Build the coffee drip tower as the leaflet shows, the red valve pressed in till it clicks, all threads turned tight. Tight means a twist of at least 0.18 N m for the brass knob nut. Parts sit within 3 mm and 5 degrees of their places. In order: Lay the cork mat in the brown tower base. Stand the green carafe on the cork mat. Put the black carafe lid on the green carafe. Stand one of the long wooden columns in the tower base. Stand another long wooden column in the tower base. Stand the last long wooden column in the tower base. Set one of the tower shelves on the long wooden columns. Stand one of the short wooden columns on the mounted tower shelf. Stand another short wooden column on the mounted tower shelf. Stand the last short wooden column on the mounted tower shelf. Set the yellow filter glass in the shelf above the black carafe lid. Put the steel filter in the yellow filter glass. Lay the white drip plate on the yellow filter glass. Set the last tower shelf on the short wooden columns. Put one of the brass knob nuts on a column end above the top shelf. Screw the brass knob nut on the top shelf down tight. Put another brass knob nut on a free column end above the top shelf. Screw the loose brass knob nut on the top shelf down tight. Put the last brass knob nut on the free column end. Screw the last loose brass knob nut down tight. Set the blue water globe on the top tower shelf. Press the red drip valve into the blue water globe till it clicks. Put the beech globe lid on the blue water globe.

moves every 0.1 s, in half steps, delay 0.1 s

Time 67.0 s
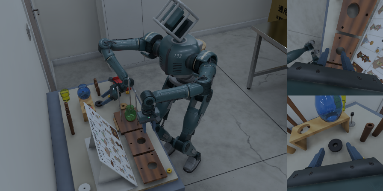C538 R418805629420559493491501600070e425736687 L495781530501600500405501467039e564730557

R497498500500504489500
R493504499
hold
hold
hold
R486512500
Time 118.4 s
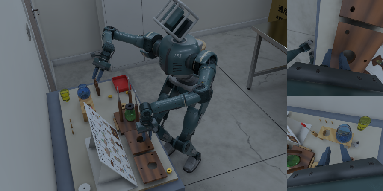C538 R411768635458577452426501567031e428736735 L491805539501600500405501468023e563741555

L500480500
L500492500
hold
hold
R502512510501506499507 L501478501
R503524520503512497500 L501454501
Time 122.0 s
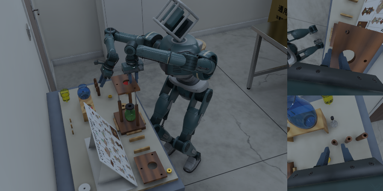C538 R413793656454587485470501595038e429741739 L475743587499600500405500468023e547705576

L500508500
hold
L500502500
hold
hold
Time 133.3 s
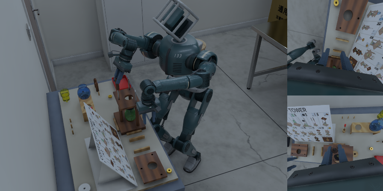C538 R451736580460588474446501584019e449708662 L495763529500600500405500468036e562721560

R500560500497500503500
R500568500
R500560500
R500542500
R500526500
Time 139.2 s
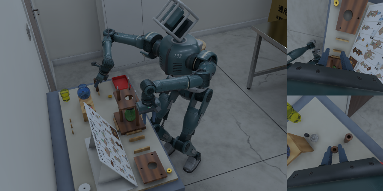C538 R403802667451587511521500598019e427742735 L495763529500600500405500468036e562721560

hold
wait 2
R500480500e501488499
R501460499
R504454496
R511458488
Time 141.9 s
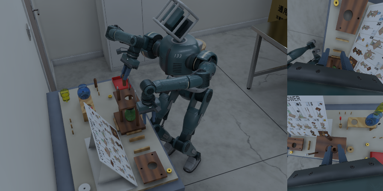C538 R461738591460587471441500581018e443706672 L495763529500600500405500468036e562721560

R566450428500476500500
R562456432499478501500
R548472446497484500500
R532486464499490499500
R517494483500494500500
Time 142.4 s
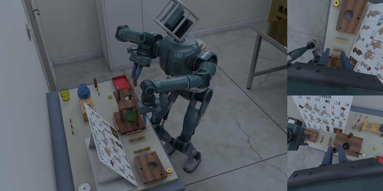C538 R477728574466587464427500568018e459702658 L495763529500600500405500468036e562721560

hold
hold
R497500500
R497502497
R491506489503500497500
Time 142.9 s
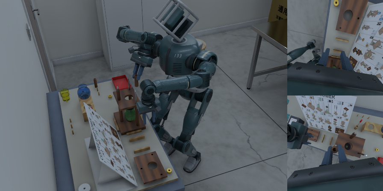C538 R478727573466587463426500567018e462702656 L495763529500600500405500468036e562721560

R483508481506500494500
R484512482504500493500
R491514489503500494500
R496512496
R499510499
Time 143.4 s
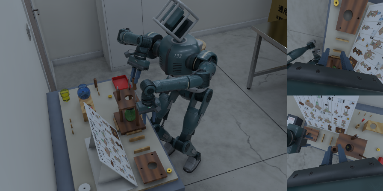C538 R475730569471589466426501567018e462704653 L495763529500600500405500468036e562721560

R500510500
R500510500
R500510500
R500510500
hold
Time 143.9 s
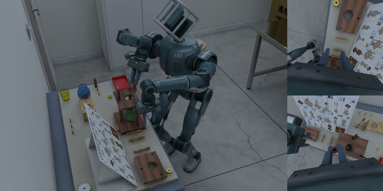C538 R475733569470589466426501567018e461705653 L495763529500600500405500468036e562721560

hold
hold
R497504497
R497510497
R500510500
R503508503
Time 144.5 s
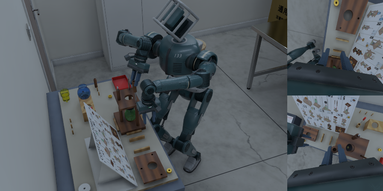C538 R475734569471590466426501567018e461706653 L495763529500600500405500468036e562721560

R504506504497500503500
R503506503497500503500
R501504501499500501500
hold
hold
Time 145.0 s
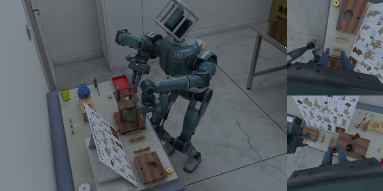C538 R475736570469588465426501567018e459706654 L495763529500600500405500468036e562721560

hold
R500518500499500501500
R500540500497500503500
R500560500497500503500
R500570500
R500560500
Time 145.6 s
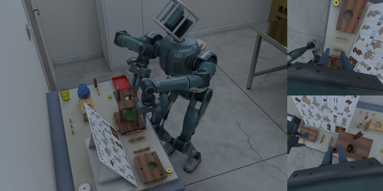C538 R476744570467587463426501567018e457709654 L495763529500600500405500468036e562721560

R500542500
R500526500
R499516501
R500508500
hold
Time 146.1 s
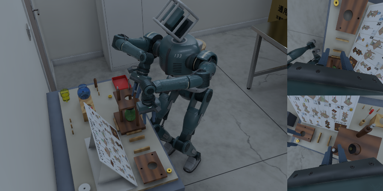C538 R476755570467587463426501567018e454713653 L495763529500600500405500468036e562721560

hold
R500502500500500500513
hold
hold
hold
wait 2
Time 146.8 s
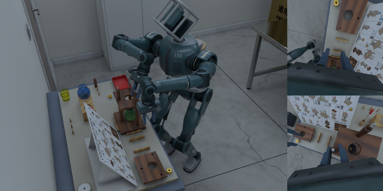C538 R476755570467587463426501567024e454713653 L495763529500600500405500468036e562721560

R500496500
R504482507
R513466515
R516452524500498500500
R513446529499496501507
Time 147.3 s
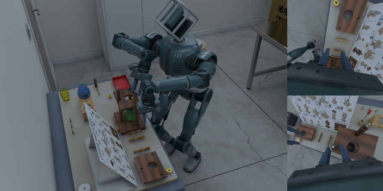C538 R477751571467587463426501567031e454711654 L495763529500600500405500468036e562721560

R498448537496494504500
R483456544494494506500
R462464555493492504500
R444472562492490506500
R432484565490488507500
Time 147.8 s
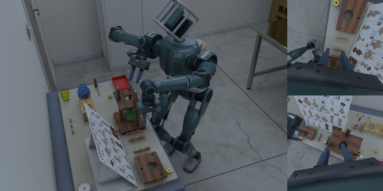C538 R474738582466584457422501563038e448706665 L495763529500600500405500468036e562721560

R427494566489486509500
R425506567490486507500
R427516568490488507500e448536605
R431526567489488506500e456544607
R431532567489488506500e463554611
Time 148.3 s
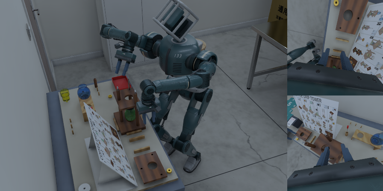C538 R453738603467575443414501551038e431712691 L495763529500600500405500468036e562721560

R434540564493492504500
R435544565494494503500
R437548567
R438552568
R441554568
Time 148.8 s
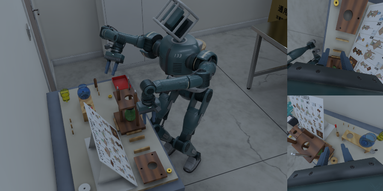C538 R435750621469571437411501546038e425728721 L495763529500600500405500468036e562721560

R445552569
R448552572
R450554573
R454554575
R458554576
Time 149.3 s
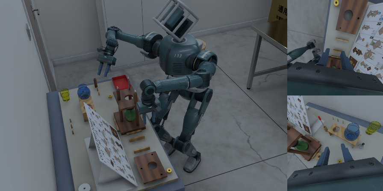C538 R420765641468571437411501546038e433742746 L495763529500600500405500468036e562721560

R462554580
R467554584e571530570
R471552586e574530567
R474550586e575526557
R477552588e578522552
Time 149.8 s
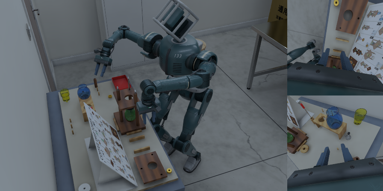C538 R412778661468571437411501546038e451751767 L495763529500600500405500468036e562721560

R478550587e575518543
R481550581e564516531
R483546570
R487534540
R491524516
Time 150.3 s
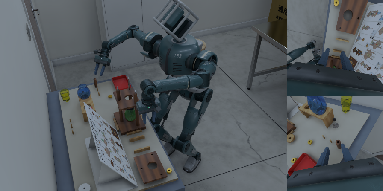C538 R406791684468571437411501546038e469756778 L495763529500600500405500468036e562721560

R493510502
R497502500
R500500500
hold
R499502499
R491506489
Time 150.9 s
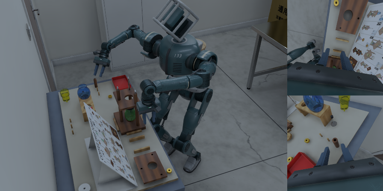C538 R404795686468571437411501546038e470756778 L495763529500600500405500468036e562721560

R482512478
R481520471
R484526474
R488522480
R493516485
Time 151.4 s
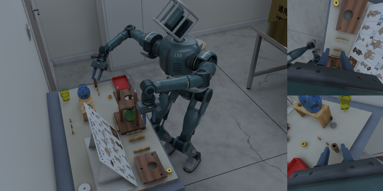C538 R400799680468571437411501546038e463754775 L495763529500600500405500468036e562721560

R496508490
R498506496
hold
R499500499
R499498499500500500472
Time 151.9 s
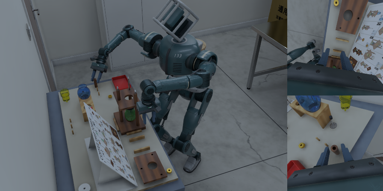C538 R400801678468571437411501546038e460753773 L495763529500600500405500468036e562721560

hold
R500500500
hold
hold
hold
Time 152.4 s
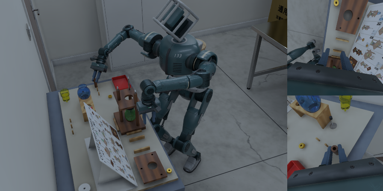C538 R399801678468571437411501546019e460753773 L495763529500600500405500468036e562721560

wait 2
R500482500
R500462500e503510500
R503456497
R508458491
R521458473
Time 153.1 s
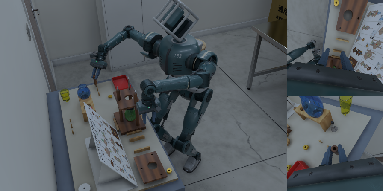C538 R400794678468571438411501547019e460754773 L495763529500600500405500468036e562721560

R534454452
R544450439
R548446435
R551442432
R551442432
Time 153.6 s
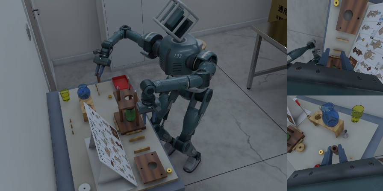C538 R410780663468571437411501546019e453752769 L495763529500600500405500468036e562721560

R551440432
R551440432
R551440432
R549442434
R552442434e451452418
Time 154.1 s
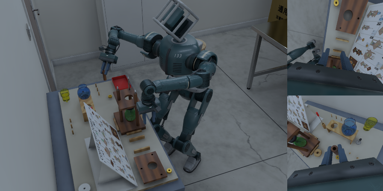C538 R423765646468571437411501546019e437745753 L495763529500600500405500468036e562721560

R552440434
R552438434
R553442432
R553440432e486438407
R553442435
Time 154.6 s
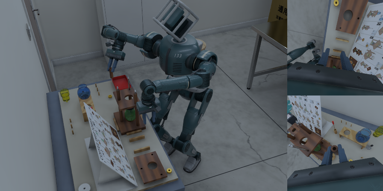C538 R439747626468571437411501546019e426731728 L495763529500600500405500468036e562721560

R556442435
R556442435
R555444436
R552446439e528446424
R543460452
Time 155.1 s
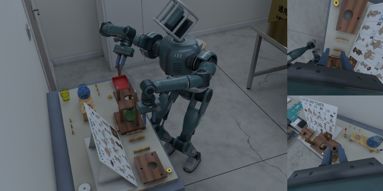C538 R453733610468571437411501546019e429715703 L495763529500600500405500468036e562721560

R529474467
R514486483
hold
hold
hold
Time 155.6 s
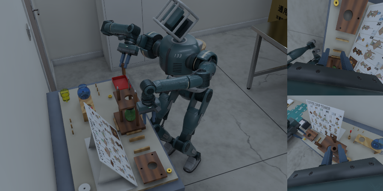C538 R459726602468571437411501546019e433708694 L495763529500600500405500468036e562721560

R514504497503500500500
R528508494506500497500
R527512492506500497500
R515514495504500498500
R507514498
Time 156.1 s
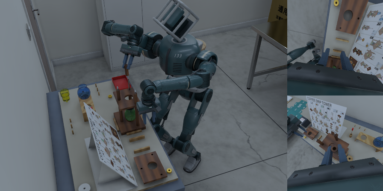C538 R464728601469573439411501546019e435707691 L495763529500600500405500468036e562721560

R503512500501500499500
R501512501
R499510501
R500510500
R500510500
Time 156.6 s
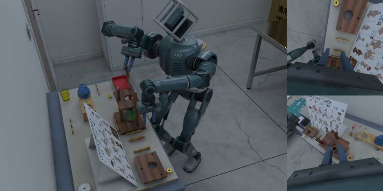C538 R465731601470574440411502546019e434708690 L495763529500600500405500468036e562721560

R500506500
R500502500
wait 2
R500504497
R498510496
R501510501
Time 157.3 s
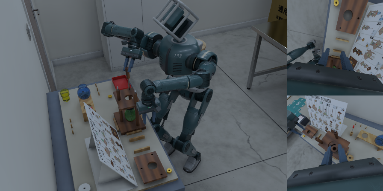C538 R465733601470574440411501546019e434708689 L495763529500600500405500468036e562721560

R503506506
R502504504496500502500
R502506504496500502500
hold
R501502501500500500500
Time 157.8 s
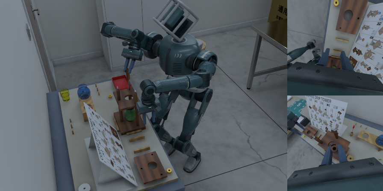C538 R465735601469573438411502546019e433709690 L495763529500600500405500468036e562721560

hold
hold
R500520500499500501500
R500540500496500502500
R500560500
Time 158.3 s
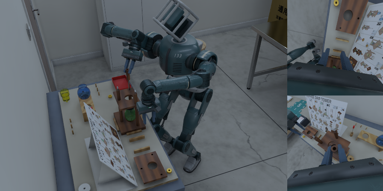C538 R465737601468572438411501546019e433710690 L495763529500600500405500468036e562721560

R500568500e490522499
R500560500
R500542500
R500526500
R500514500
